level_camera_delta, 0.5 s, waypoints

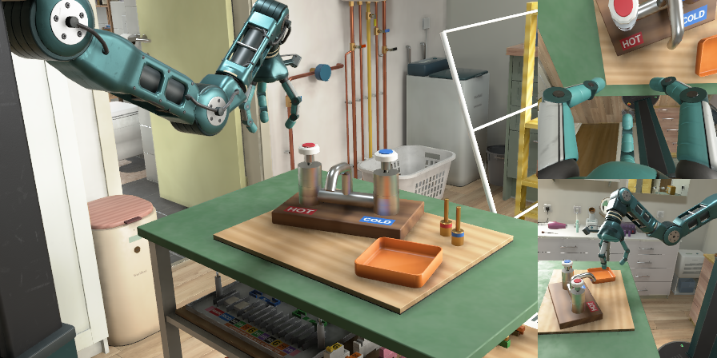R -24 359 1445, -1 100 0, 21 0 -98, 74, tips 0 -46 152, 39 23 152, -39 23 152. Base. Camera 631, -2 32 95, 100 6 0

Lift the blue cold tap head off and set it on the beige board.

R502500500500501500501t500500500i500500500m500500500 B569496423
